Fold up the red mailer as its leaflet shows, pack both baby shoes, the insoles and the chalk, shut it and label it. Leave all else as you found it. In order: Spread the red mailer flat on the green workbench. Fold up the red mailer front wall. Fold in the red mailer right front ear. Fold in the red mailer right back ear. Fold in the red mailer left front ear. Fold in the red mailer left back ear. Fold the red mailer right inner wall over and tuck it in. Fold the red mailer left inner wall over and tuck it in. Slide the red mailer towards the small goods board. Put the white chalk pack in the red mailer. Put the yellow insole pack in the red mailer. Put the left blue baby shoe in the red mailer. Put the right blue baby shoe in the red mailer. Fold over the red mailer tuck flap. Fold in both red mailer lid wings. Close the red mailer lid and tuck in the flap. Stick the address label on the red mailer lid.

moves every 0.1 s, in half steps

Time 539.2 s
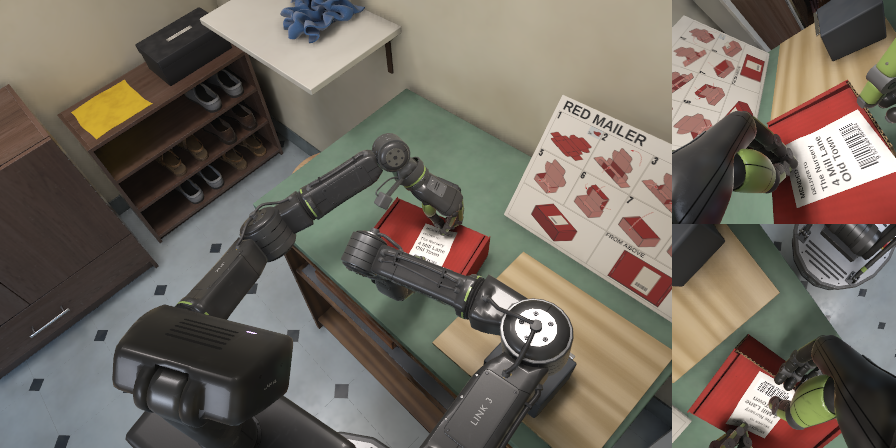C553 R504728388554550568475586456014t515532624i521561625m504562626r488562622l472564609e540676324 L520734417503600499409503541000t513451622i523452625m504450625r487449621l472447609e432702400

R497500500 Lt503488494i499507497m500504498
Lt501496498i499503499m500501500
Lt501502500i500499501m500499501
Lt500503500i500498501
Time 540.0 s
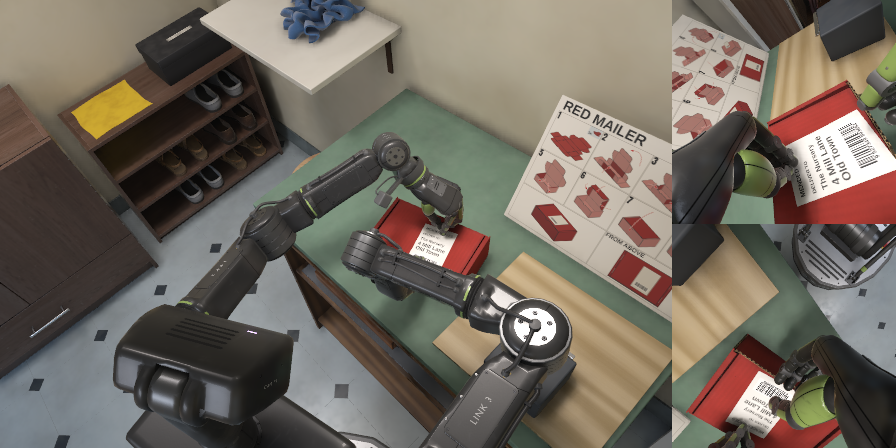C553 R504728389554550568475586456014t515532624i521561625m504562626r488562622l472564609e540676325 L519733417502600499409502541000t513455622i523449626m502449626r487449621l472447609e432701400

L468482514
R497496500496496507500t500498500i500502501m500501500r500502500l500502500 L453488522500498500500
R493496507490492520500 L447494525
R495498514487492529500t500497500i500503500m500503500r500503500l500503500 L449494526
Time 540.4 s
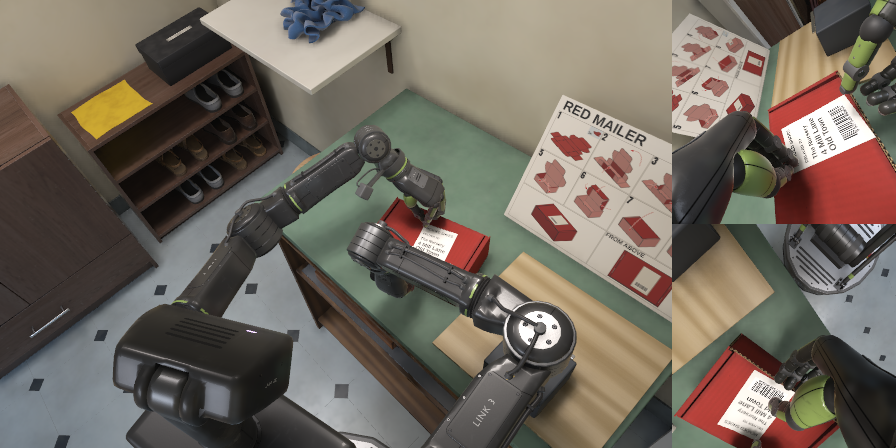C553 R503728390546559567468581451017t515531624i521563626m504563626r488563622l472566609e541677324 L510731422502600500408502540000t513455622i523449626m502449626r487449621l472447609e424702403

R496498516486492533500 L449496526
R498498514486490533500t500497500i500503500m500503500r500503500l500503500 L452498523m501500500
R496500513484490532500i500502500 L456502522
R495500514484490532500t500497500i500503500m500503500r500503500l500503500 L467510516
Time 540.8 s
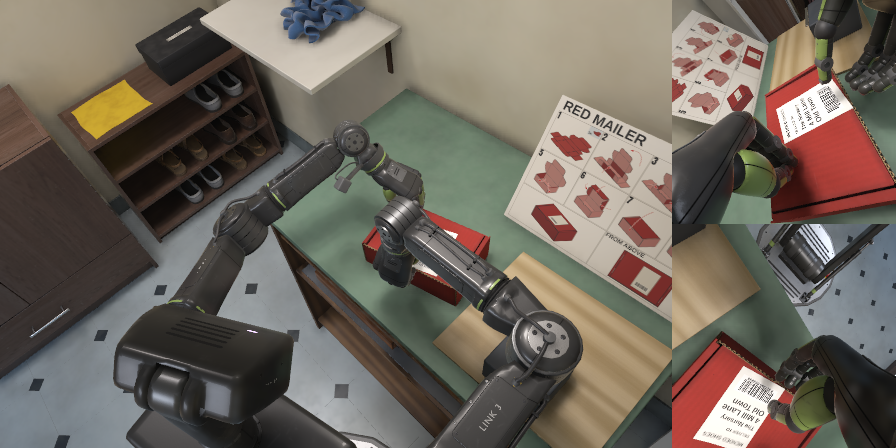C553 R501729393525576561454564439023t515528624i521566625m504566626r487567622l473569609e543682323 L499731428502600499408502540000t513455622i523449626m503449626r487449621l472447609e416703405

R496500516487490532500 L485520505e487506502
R496502516487490532500t500497500i500503500m500503500r500503500l500503500 L496518499
R498502514484490532500 L500506497
R498506514487492529500t500498500i500502500m500502500r500502500l500502500
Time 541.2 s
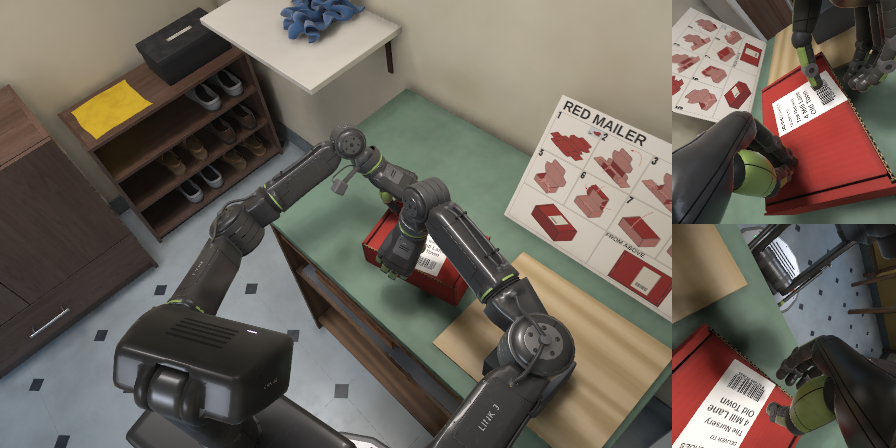C553 R500730397501585552445544429029t515525624i521569625m504569626r487570622l473572609e541688324 L499734428502600500408502540000t513455622i523449626m503450625r487449621l472447609e414704406

R499516516492496520500
R499516510496498510500
R500508503
hold
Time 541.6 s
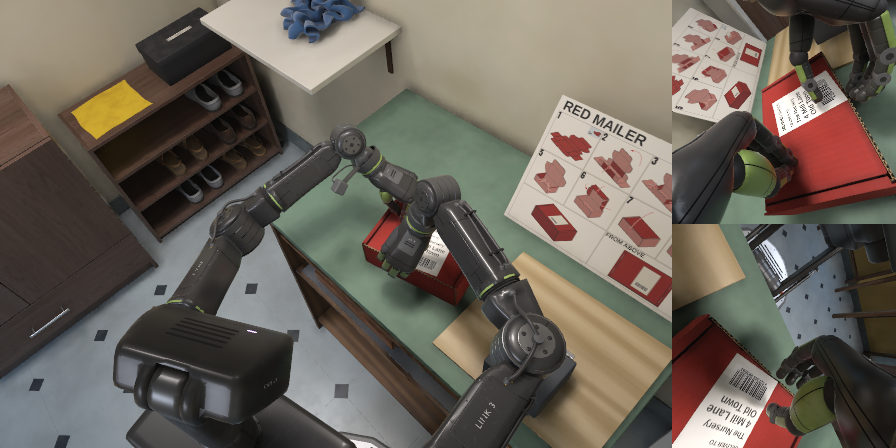C553 R499733399494586550443538427030t515524624i521570625m504570626r487570622l473572609e539691326 L499734428502600499408502540000t513456622i523449626m503450625r487449621l472447609e414704406

hold
hold
R501496501 Li500501500
R503496503
R501498501
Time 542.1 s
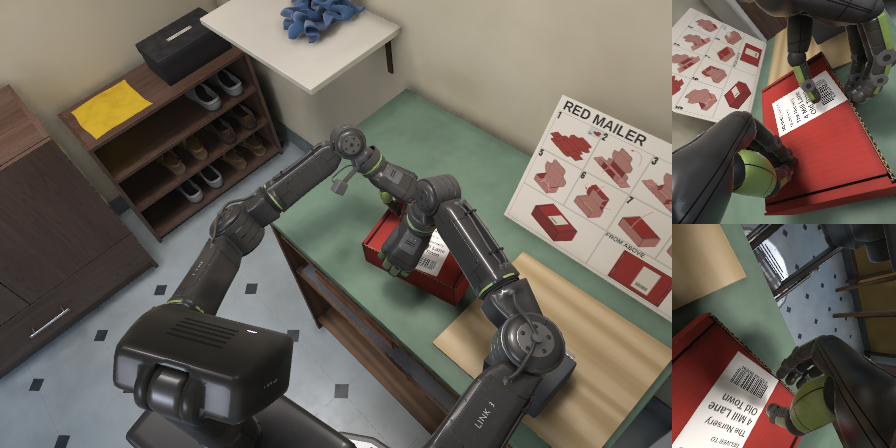C553 R500733399494586550443538427031t515524624i521570625m504570626r487570622l473572609e539691327 L499734428502600500408502540000t513456622i523450626m503450625r487449621l472447609e414704406

R501498501
R501498501
R501498501
R501498501
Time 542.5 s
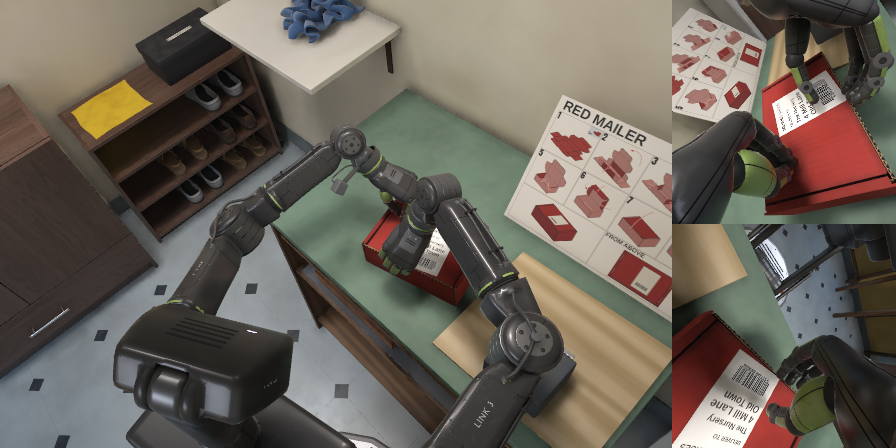C553 R500733400494586550443538427031t515524624i521570625m504570626r487570622l473572609e539691327 L499734428502600500408502540000t513456622i523450626m503450625r487449621l472447609e414704406

R501498501 Li499501500m499499501
R501498501
R503498503
Lt501500499
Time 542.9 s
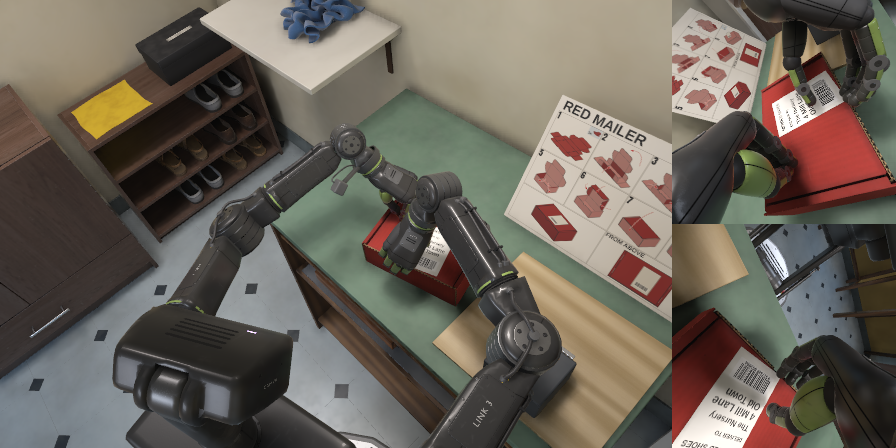C553 R500733401494586550443538427031t515524624i521571626m504570626r487570622l473572609e538691327 L498734428502600499408502540000t513456622i522450626m503450625r487449621l472447609e414704406

R500498497 L500498497500500500500t501500499
Ri500498500
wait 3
Lm501500500
hold
R501498499 L500500497
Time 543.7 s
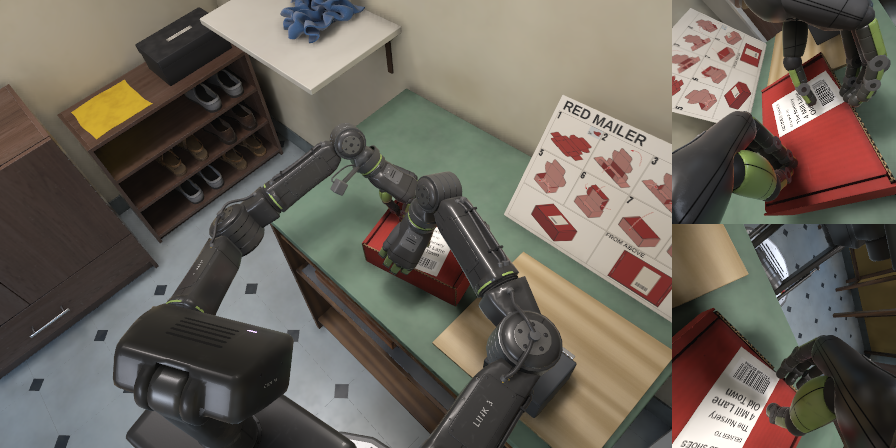C553 R500733401494586550443538427031t515524624i521571626m504570626r487570622l473572609e538691327 L498734428502600499408502540000t513457622i522451625m503450625r487449621l472447609e414704406

Ri500498499 L500502497
R500498500 Li500499500
R501498501 L499502499
R503498503
R504498504i500496500 Lt500499500i501498501
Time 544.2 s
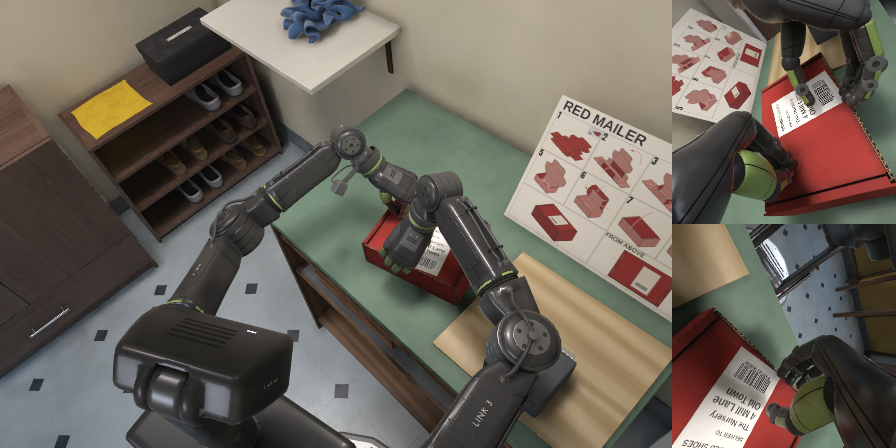C553 R501733401494586550443538427032t515524624i521572625m504570626r487570622l473572609e538691328 L498734428503600500409503540000t513457622i522452625m504450625r487449621l472447609e414704406

R503498506
R502498504
R500498503i500495499
Ri500494499 Lt500500499
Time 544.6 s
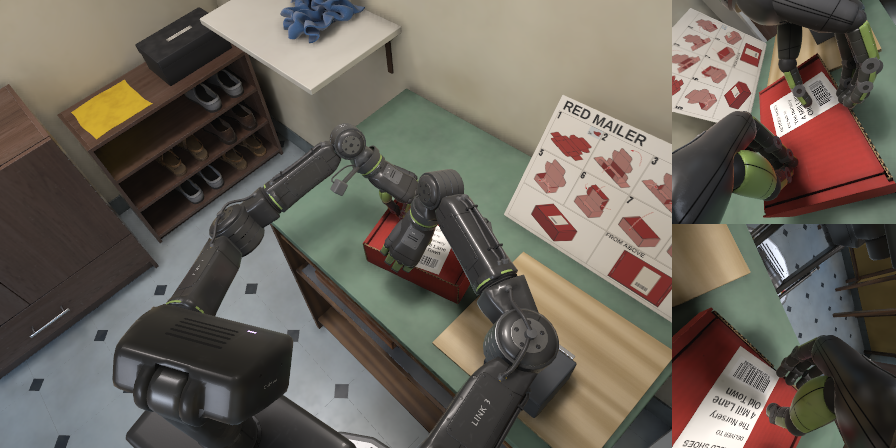C553 R501733402494587550443538427032t515524624i521572626m504570626r487570622l473572609e537691328 L498734428503600500408503540000t513457622i523450626m504450625r487449621l472447609e414704406

hold
Ri499494499
hold
L500502497i499500500
Ri499494499 L500506497t500499500i499501500
Ri499494498
hold
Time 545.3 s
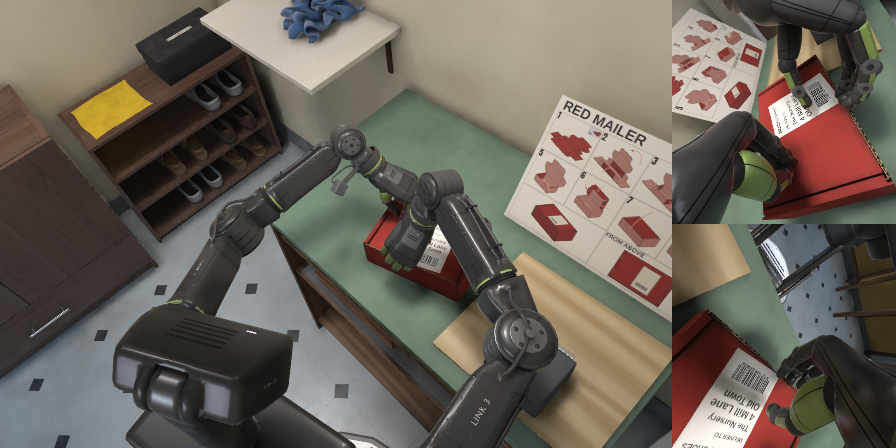C553 R501733402494587550443538427031t515524624i521570626m504570626r487570622l473572609e537691328 L499734428503600500408503540000t513458621i522450626m504451625r487449621l472447609e414704405

Ri500494498
hold
hold
Ri500494499
hold
hold
Li500501500
Ri500494499 Li500502500
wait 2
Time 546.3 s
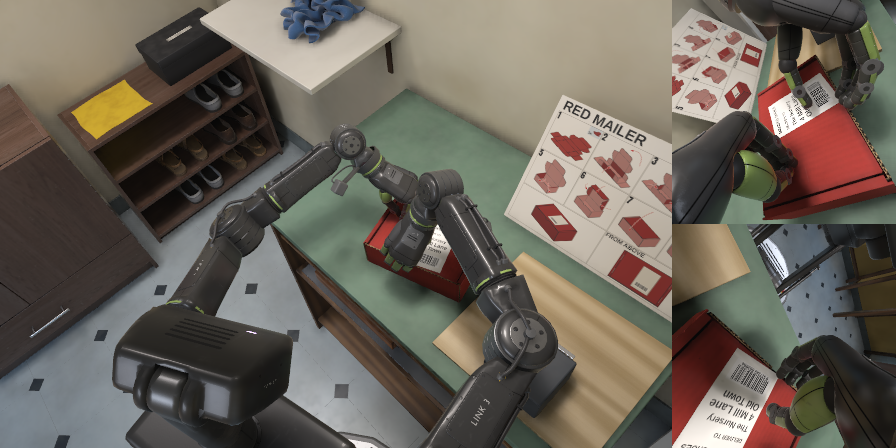C553 R501733402494587550443538427031t515524624i521570625m504570626r487570622l473572609e537691328 L499734428503600499408503540000t513458621i523450625m504451625r487449621l472447609e414704405

Li499502500
R501496499
hold
hold
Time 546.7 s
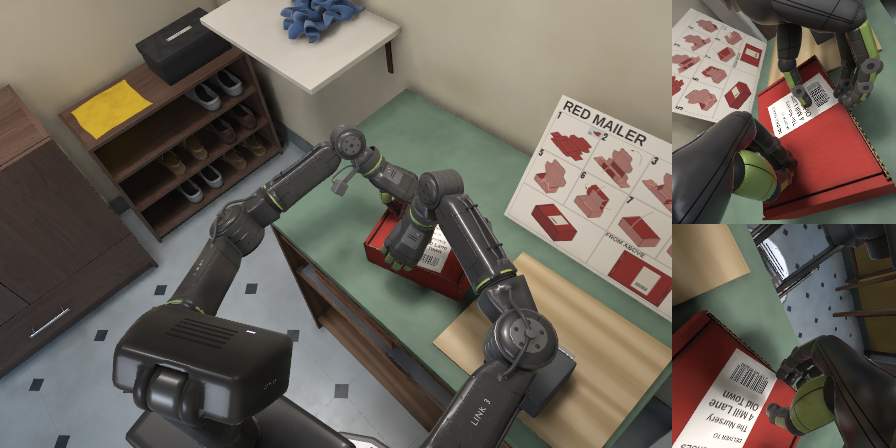C553 R501733402494586550443538427030t515524624i521569625m504570626r487570622l473572609e537690328 L499734428503600499408503540000t513458622i522451625m504451624r487449621l472447609e414704405

Ri500501501
Ri500504501
Ri500505501
hold
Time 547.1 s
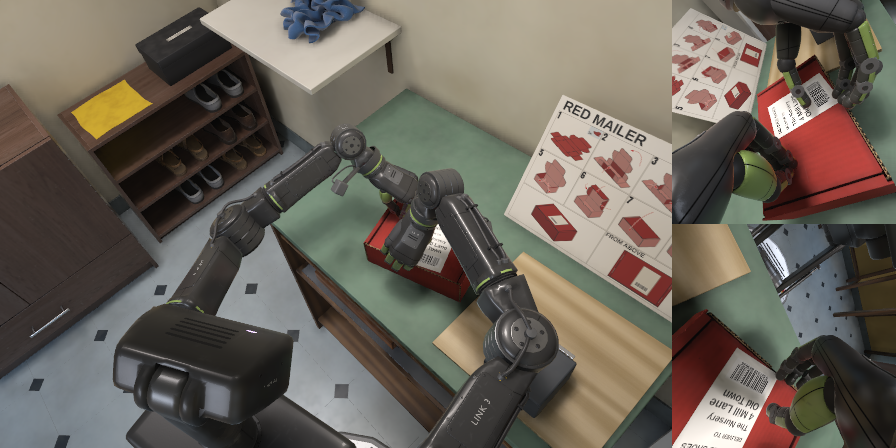C553 R501733402494586550443538427030t515524624i521567625m504570626r487570622l473572609e537690328 L499734428503600500409503540000t513458622i522451625m504451624r487449621l472447609e414704405

hold
hold
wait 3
R500498503
R500498506
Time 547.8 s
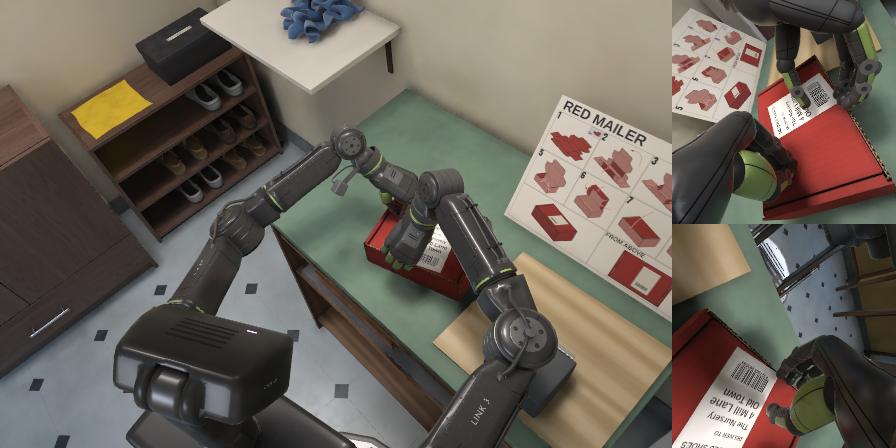C553 R501733403494586550443538427031t515524624i521570625m504570626r487570622l473572609e537690328 L499734428503600500409503540000t513458622i522451625m504451624r487449621l472447609e414705405

R500498506 Lt500499499
R503498503
hold
Li501500500
R499498499
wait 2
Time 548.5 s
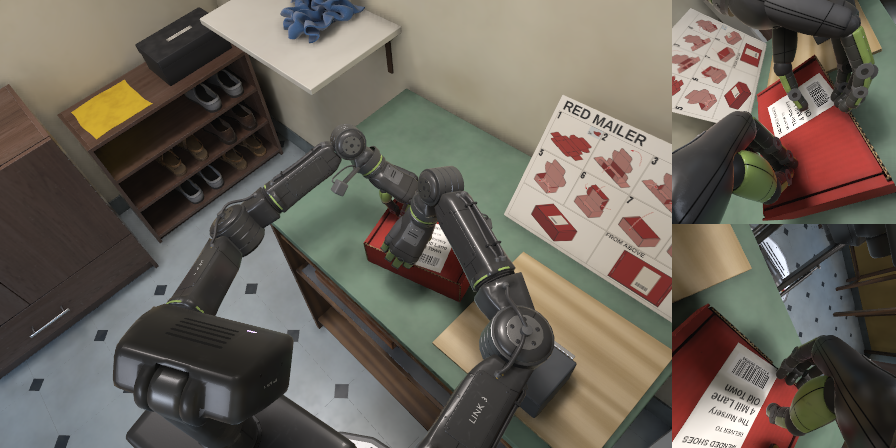C553 R501733404494586550443538427031t515524624i521570625m504570626r487570622l473572609e536690329 L499734428503600500409503540000t513459621i523452625m504451624r487449621l472447609e414705405

Li499500500m500499501
Lt499499500
hold
hold
R501500499
hold
R500500497
Lt500498500
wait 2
R501498501i500501500
R503498503
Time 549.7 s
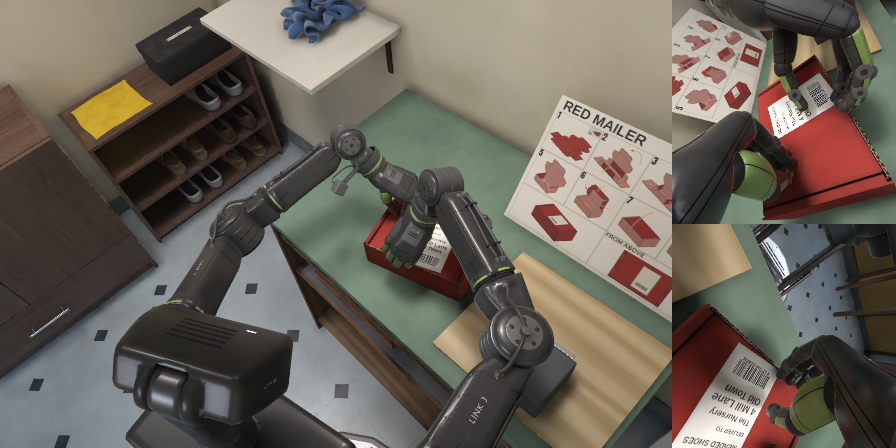C553 R502733404494586550443538427030t515524624i521569625m504570626r487570622l473572609e536690329 L499734428503600500409503540000t513458622i522451625m504451624r487449621l472447609e414704405

R503498503i500501500
R503498503
hold
hold
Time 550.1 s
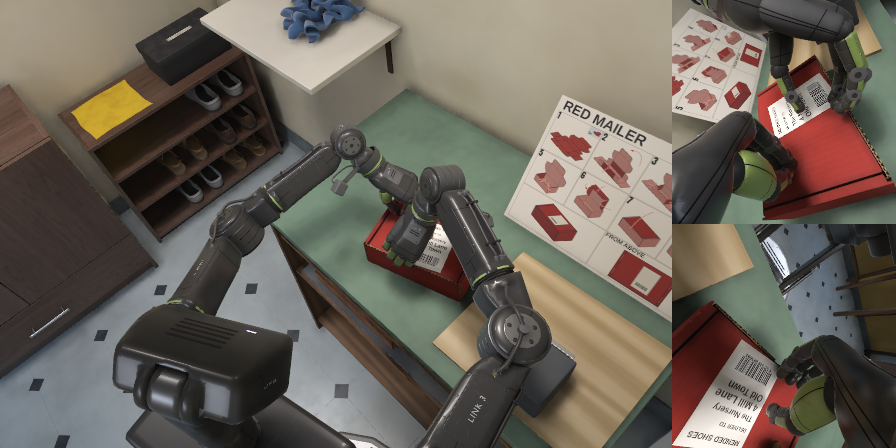C553 R502733405494586550443538427031t515524624i521570625m504570626r487570622l473572609e535690330 L499734428503600500409503540000t513458622i522451625m504451624r487449621l472447609e414704405

hold
R497498497
R497496494
R497496489 Lt500499499
R494498483
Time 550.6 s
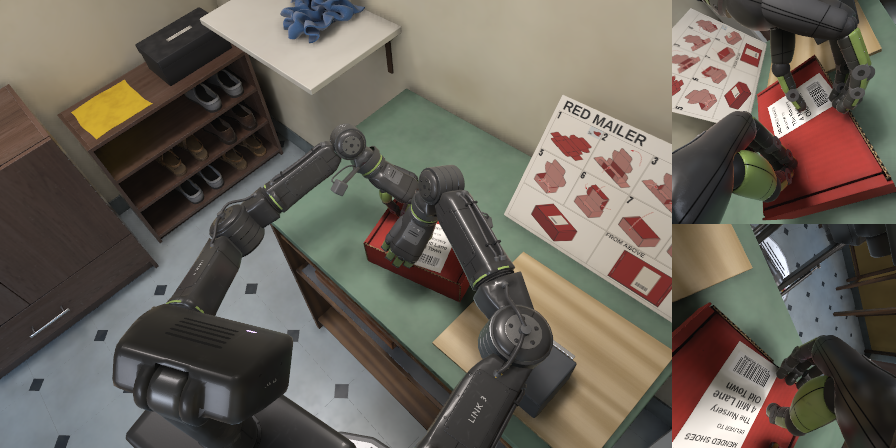C553 R502732404494586550443538427031t515524624i521570625m504570626r487570622l473572609e536690329 L499734428503600500409503540000t513458622i522451625m504451624r487449621l472447609e414704405

R492498482
R494498483
R495500490
hold
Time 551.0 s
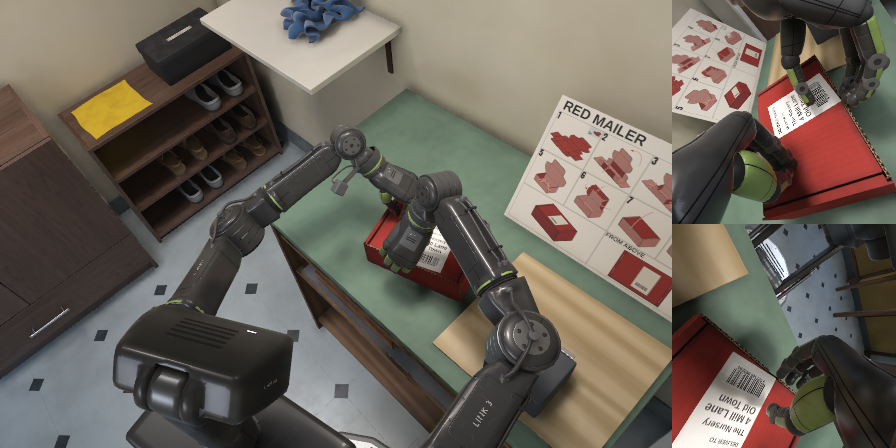C553 R500733401494586550443538427031t515524624i521570625m504570626r487570622l473572609e538691328 L499734428503600500409503540000t513458621i522451625m504451624r487449621l472447609e414704405

hold
hold
R501500501 Li500501500
R503500503
hold
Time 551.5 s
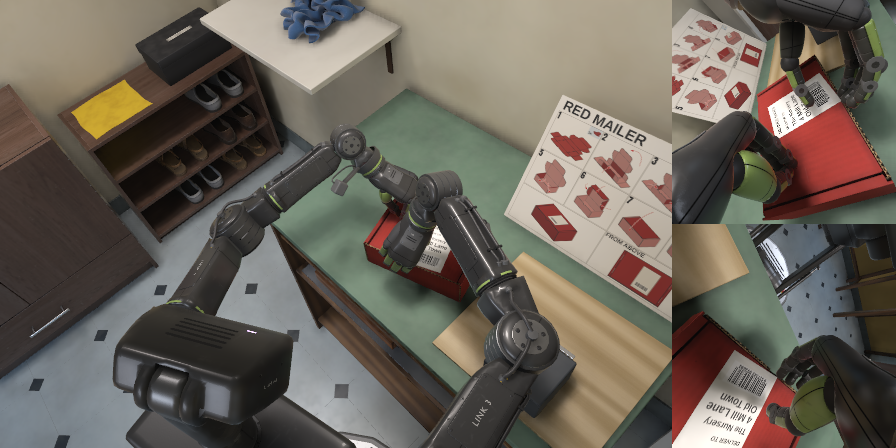C553 R500733401494586550443538427031t515524624i521570625m504570626r487570622l473572609e537691328 L499734428503600500409503540000t513458621i522451625m504451624r487449621l472447609e414704405

hold
hold
R501496499
R501496501
R501498501
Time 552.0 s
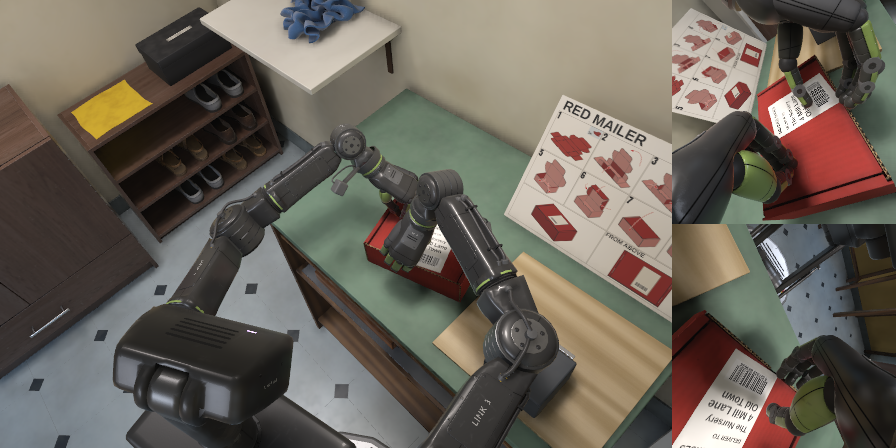C553 R501733402494586550443538427031t515524624i521570625m504570626r487570622l473572609e537691328 L499734428503600499408503540000t513458621i522451625m504451624r487449621l472447609e414704405

hold
hold
R501498499
hold
R500498500
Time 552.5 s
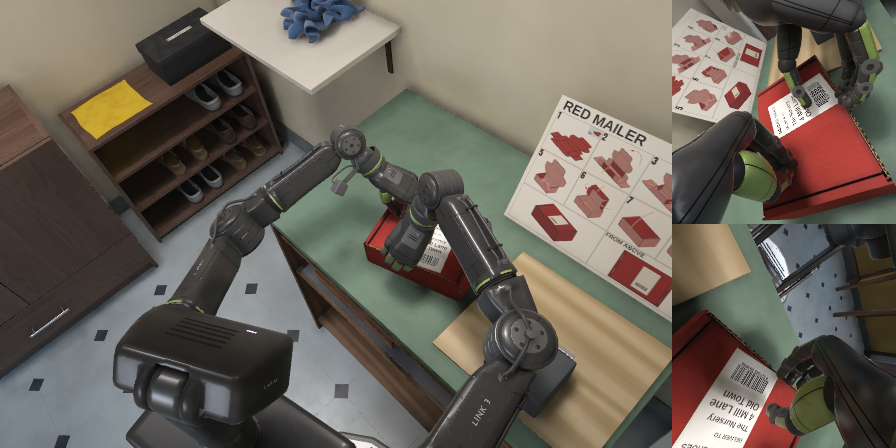C553 R501733402494586550443538427031t515524624i521571625m504570626r487570622l473572609e537691328 L499734428503600499408503540000t513458621i522451625m504451624r487449621l472447609e414704405

hold
Ri500499500
hold
R501496496
R505482488499504501500
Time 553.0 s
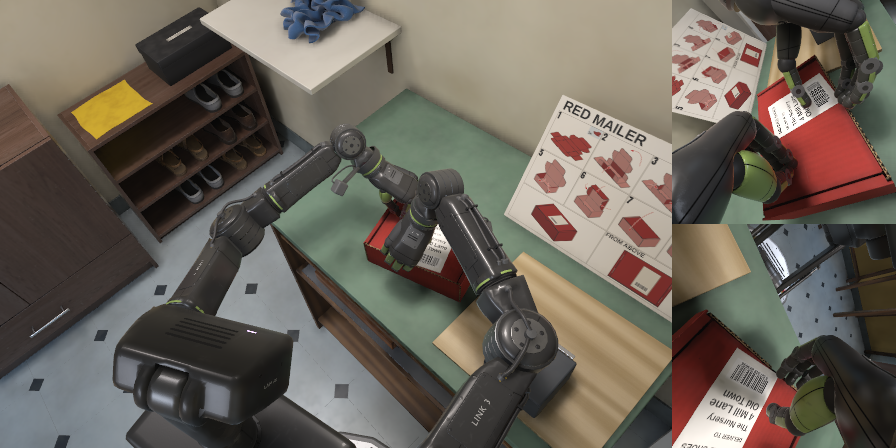C553 R501732402494587550443538427031t515524624i521570625m504570626r487570622l473572609e537691328 L499734428503600499408503540000t513458621i522451625m504451624r487449621l472447609e414704405

R513468480499512504500t500499500i500501500m500501500r500501500l500501500
R528466472498522509500i500501500
R539470466495530512500t500498500m500502500r500502500l500501500e542494457
R545472463496532513500i500501500l500501500
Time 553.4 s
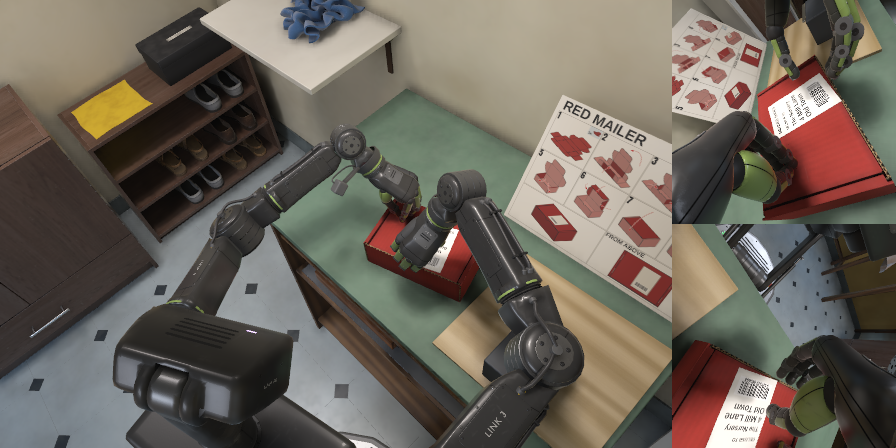C553 R508726396497587549428532438033t515523624i521571625m504571626r487572622l473573609e544689322 L499734428503600499409503540000t513458621i522451625m504451624r487449621l472447609e414704405

R545472463496534513500l500501500 Lm500500501
R545474463495534514500i500501500l500501500
R542476466495532514500t500499500i500501500m500501500r500501500l500502500
R538478470495532512500i500501500
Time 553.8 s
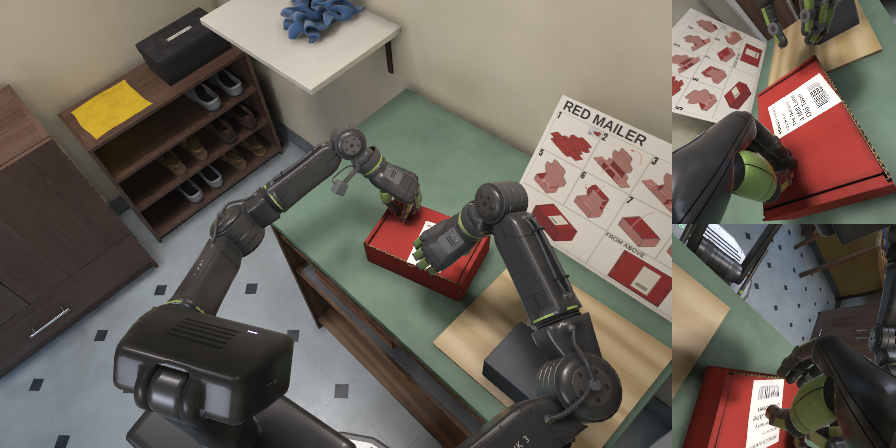C553 R518720388500589546412522458035t515522624i521572625m504572626r487573622l473575609e553690311 L499734428503600500409503540000t513459621i522451625m504452625r487449621l472447609e414704405

R534482474495532512500t500498500i500502500m500501500r500501500 L499504499
R529486477496534513500i500501500e524498459 L501488496
R525488479496534513500t500498500i500501500m500501499r500502500l500501500 L508474488
R523488481496532513500 L519470471
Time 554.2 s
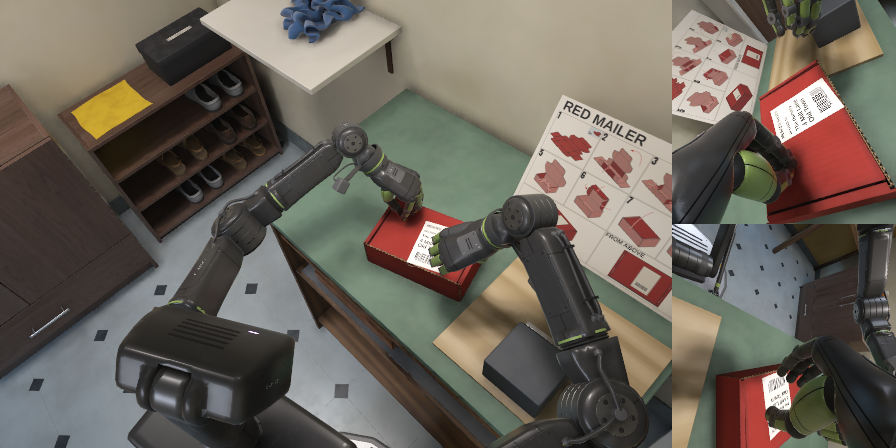C553 R525718383504590543403513482038t514520624i521574625m504573625r487574622l473576609e558690301 L500731427502600499408502540000t513459621i522451625m504451626r487449621l472447609e415704406

R519490482496532513500t501498500i500501500m500502500l500502500 L524476456m500500499
R518492484496532513500i500501500 L527488449
R518492486496534513500i500502500m500502500r500501500 L529496445t500498500m500501499
R516494488495534514500t500499500 L530498443m500501500
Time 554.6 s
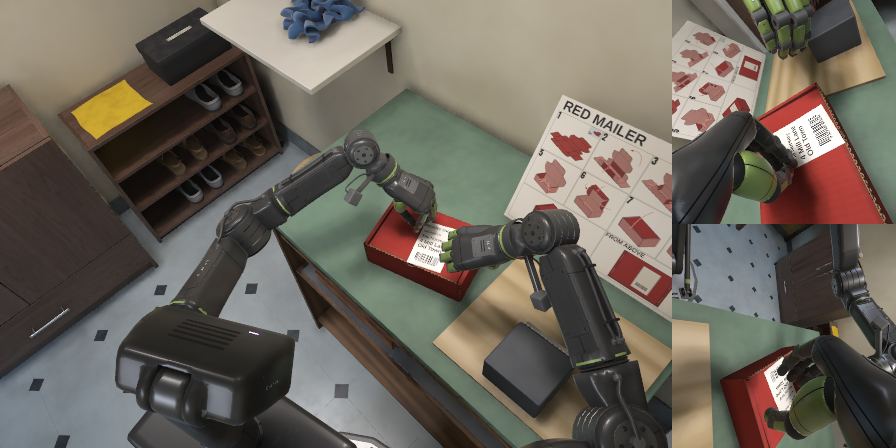C553 R529716381505592539400504504041t515519624i521575625m504575625r487575622l473578609e561691293 L506729417502600500409502540000t513458621i522451625m504450625r487449621l472447609e417704405

R515496487494532513500t500499500m500501500r500501500l500501500 L527500449e515498495
R515494487495532512500 L517510467t500498500e510504495
R514494488498532511500t500498500i500501500m500501500r500502500l500502500 L505518486e504512496
R512496490496532513500 L498516496e500512497
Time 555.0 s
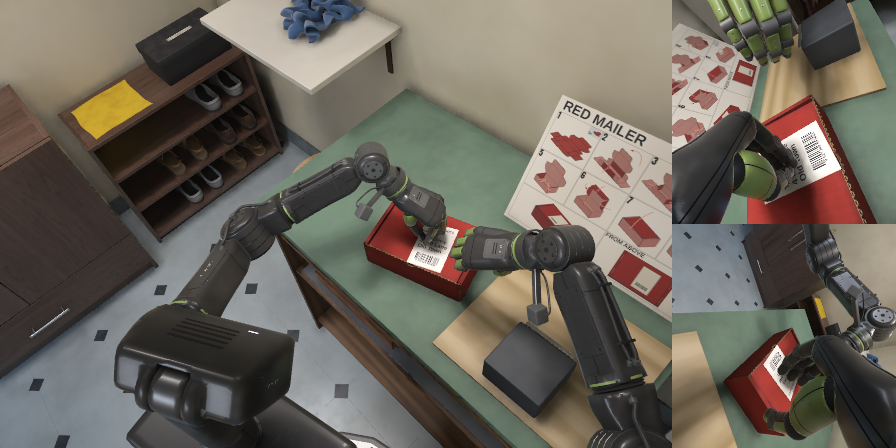C553 R533716378505594534405494531044t515517624i521576625m504576625r487577622l473579609e563692286 L510732410502600499408502540000t513458622i522450625m503450626r487449621l472447609e419706404

R512496490496534513500i500502500m500502500 Li499502499
R514496488495534512500i500501500m500501500
R514496488496532513500t500499500i500501500m500501500r500501500l500501500
R512496490496532513500i500501500m500501500
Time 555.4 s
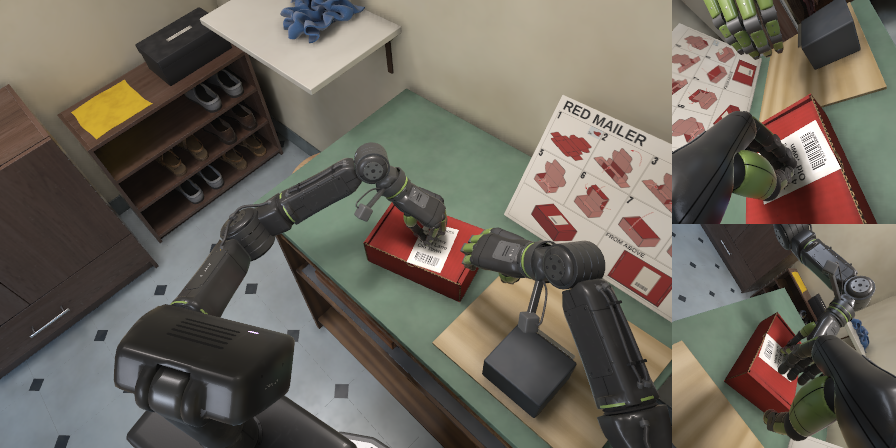C553 R536716375504595530418486555046t515516624i521577625m504578625r487578622l473580609e564692279 L510732410502600499408502540000t513458622i521450625m503450626r487449621l472447609e419706404

R514496488496532513500t500498500i500502500r500502500l500502500
R514494488495534512500m500501500
R512494490495534512500t500498500m500502500
R514494491496532513500e503490470
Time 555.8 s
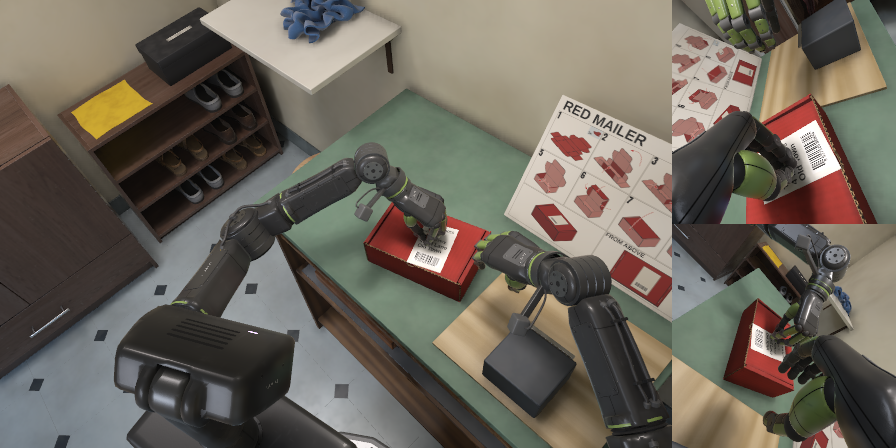C553 R540715373502597526436482574050t515514624i521579625m504579625r487580622l473582609e565691273 L510732410502600499408502540000t513458622i521450625m503450626r487449621l472447609e419706404

R515496489496532513500i500501500r500501500l500501500
R514496488496532513500t500499500
R511494488496530510500 L499496499
R505496494497520506500
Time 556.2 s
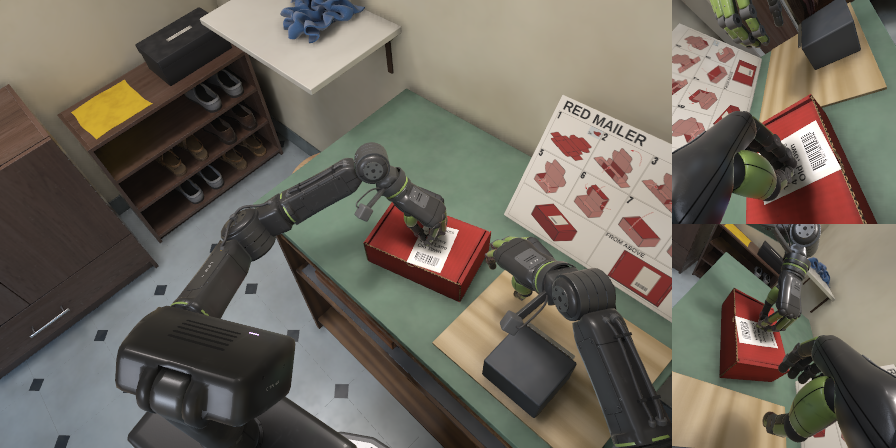C553 R543715371499597523455479587051t515514624i521580625m504580625r487580622l473583609e565690267 L510732410502600499408502540000t513458622i521450625m503450626r487449621l472447609e419706404

hold
hold
hold
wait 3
R494496500
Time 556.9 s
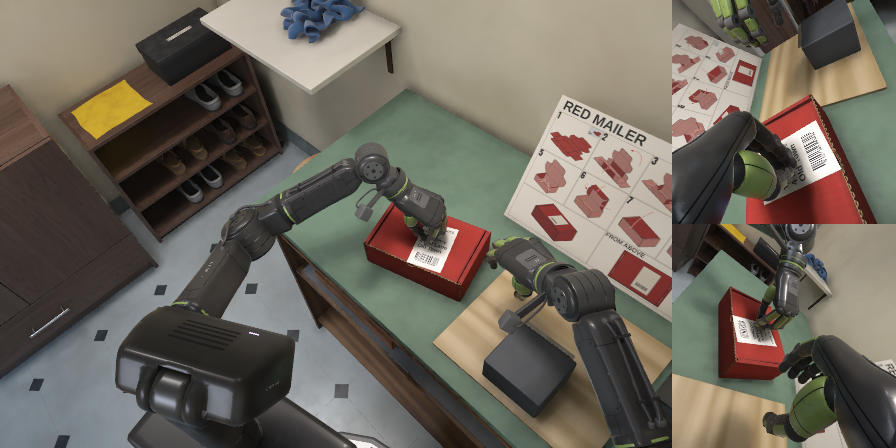C553 R543715371499597523458479588051t515513624i521580625m504580625r487580622l473583609e565689266 L510732410502600499408502540000t513458622i521450625m503450626r487449621l472447609e419706404

hold
hold
hold
L497502500
L497506500
